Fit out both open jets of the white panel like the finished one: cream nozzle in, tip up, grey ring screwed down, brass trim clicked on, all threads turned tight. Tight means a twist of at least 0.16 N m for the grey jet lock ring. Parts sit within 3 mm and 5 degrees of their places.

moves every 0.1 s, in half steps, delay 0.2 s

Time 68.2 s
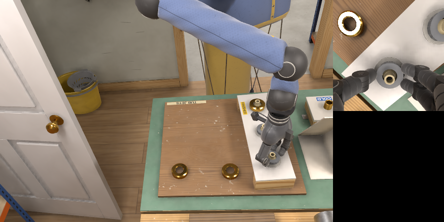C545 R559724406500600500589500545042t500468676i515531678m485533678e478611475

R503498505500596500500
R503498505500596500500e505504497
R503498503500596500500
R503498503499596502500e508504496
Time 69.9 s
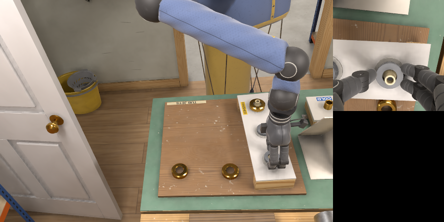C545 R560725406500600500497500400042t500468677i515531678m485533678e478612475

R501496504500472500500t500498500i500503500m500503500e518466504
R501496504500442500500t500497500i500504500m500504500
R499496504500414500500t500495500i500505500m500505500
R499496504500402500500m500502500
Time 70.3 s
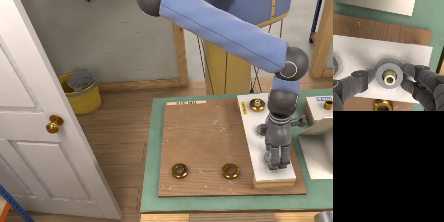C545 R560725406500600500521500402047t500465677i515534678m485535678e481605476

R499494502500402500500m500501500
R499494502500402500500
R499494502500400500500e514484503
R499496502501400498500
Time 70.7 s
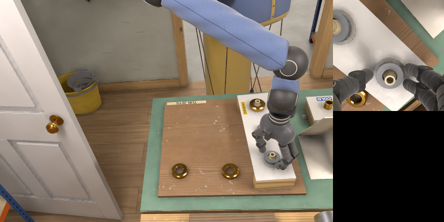C545 R559725406500600500581500441054t500461677i515538678m485538678e484598477

R500498500501402498500
R500496500500402500500
R502496501500400500500
R502496501500400500500
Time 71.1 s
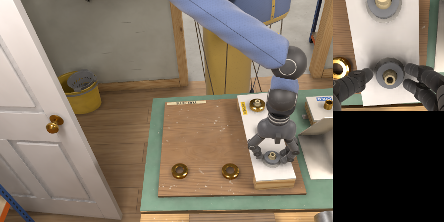C545 R559725406500600500599500512054t500461677i515538678m485538678e488593479

R500496500498398499500e525480502
R500496500501396498500
R501498503501396498500
R504496501500398500500
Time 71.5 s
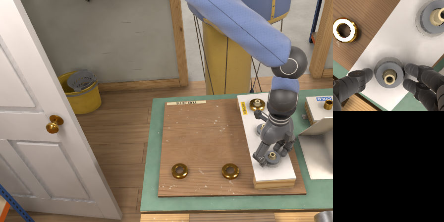C545 R559725405500600500571500570054t500461677i515538678m485538678e493586480

R504494501498402499500e525486500
R503496503500406500500e508502496
R501496503500406500500e502510494
R503498503501406498500e504510495
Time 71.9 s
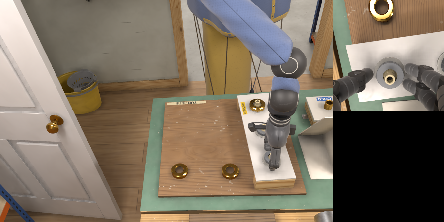C545 R559724405500600500504500600054t500461677i515538678m485538678e498581481

R505496504501404498500e504508495
R505496504500404500500e504508493
R503496503500406500500e502508494
R503496505500406500500e502510494
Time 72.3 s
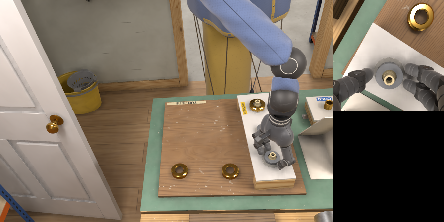C545 R560725405500600501438500578054t500461677i515538678m485538678e498582481

R503496505500406500500e501508496
R503496505500406500500e502508494
R501498504500406500500e502508494
R501498503501406498500e501506496
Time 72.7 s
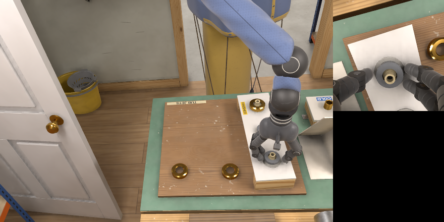C545 R560724406500600500402500520054t500461677i515538678m485538678e498582481

R501496503501406498500e503506497
R501496504500404500500e501506496
R500496506500414500500e501508496
R501496504500448500500
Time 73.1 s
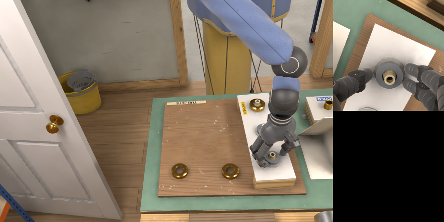C545 R560725406500600500417500444054t500461677i515538678m485538678e498581481

hold
hold
hold
Rt500506500i500495500m500495500
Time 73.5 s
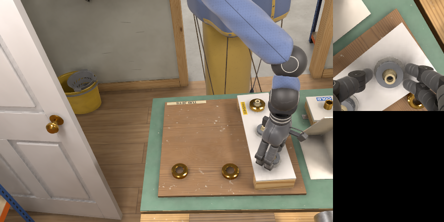C545 R560725406500600500433500426054t500461677i515538678m485538678e498581482

R502496501
Rt500506500i500495500m500495500
R503498503500506500500t500506500i500495500m500495500e492518491
R503498503500542500500t500501499i500495500m500495500e475538485
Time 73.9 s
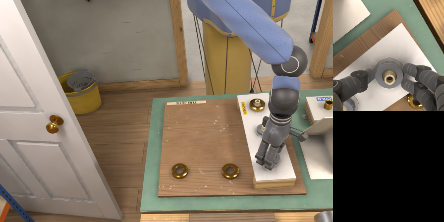C545 R560725406500600500432500426045t500466677i515533678m485533678e498581482

R500498500500582500500t500502499i500499500m500499500
R500498500500602500500t500504499i500498499m500496499e474546483
R501496503499604502500t500508498i500497499m500495499
R501498503499604502500
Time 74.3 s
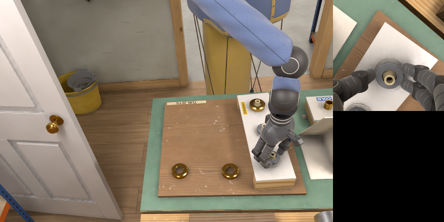C545 R560725405500600500405500468043t500467677i515532678m485533678e492588479

R501498503499604502500i500496499e479542487
R499498502499604502500t500506499
R499498502500604500500i500495499
R499496504498602499500e482538490
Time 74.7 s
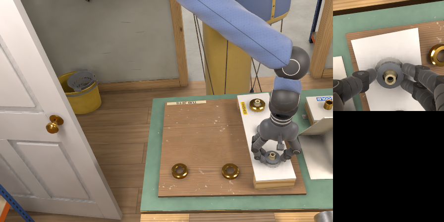C545 R560725405500600501415499552042t500468676i515532678m485533678e488595477

R499496504497600501500
R501498504499600502500e489536490
R501498504500600500500
R501496504500600500500e488534492
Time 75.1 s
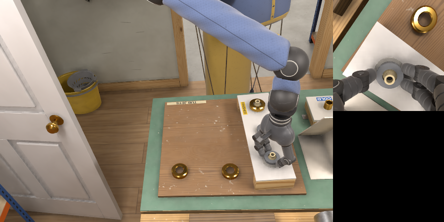C545 R560725405500600500464500593042t500468677i515531678m485533678e484601476

R501496504500598500500
R501498504500598500500e492532491
R503496505500600500500
R503498505499600502500e494532492
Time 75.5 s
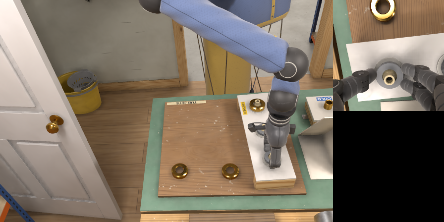C545 R559725405500600500536500593042t500468677i515531678m485532678e480607475

R503496505499598502500
R503498505500596500500
R503496505500596500500
R503496505500594500500
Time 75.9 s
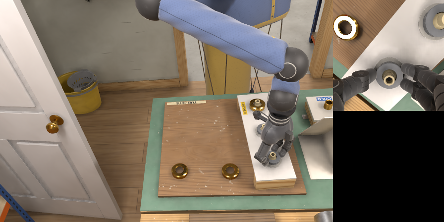C545 R559725406500600500589500545042t500468677i515531678m485532678e478611475

R503498503500594500500e503508497
R503498503500596500500
R503496503499596502500e505504497
R503498503499594502500
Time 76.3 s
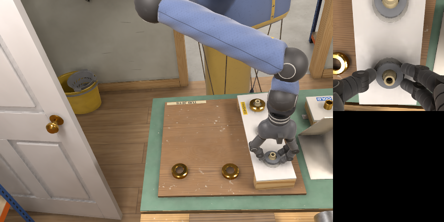C545 R559725406500600500597500476042t500468677i515531678m485532678e478612475

R503496503500594500500e505502497
R503496503498594499500
R503496503498596499500e503504497
R502498501500596500500
